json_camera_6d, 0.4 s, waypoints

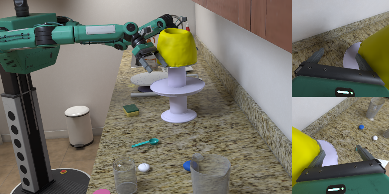R 51 -133 1503, 59 79 -18, -60 27 -75, 106. L 232 -235 1749, 64 76 -10, -54 36 -76, 106. Base. Camera 687, -8 -94 -34
{"right": {"position": [0.051, -0.133, 1.503], "rotation": [0.547, -0.550, -0.631, -0.598, 0.271, -0.754], "gripper": 0.106}, "left": {"position": [0.232, -0.235, 1.749], "rotation": [0.542, -0.540, -0.644, -0.544, 0.359, -0.758], "gripper": 0.106}, "base": [0.000, 0.000, 0.000]}

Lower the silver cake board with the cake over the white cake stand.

{"right": {"position": [0.055, -0.142, 1.516], "rotation": [0.535, -0.551, -0.640, -0.573, 0.320, -0.754], "gripper": 0.110}, "left": {"position": [0.223, -0.235, 1.736], "rotation": [0.538, -0.556, -0.634, -0.568, 0.317, -0.760], "gripper": 0.110}, "base": [0.000, 0.000, 0.000]}
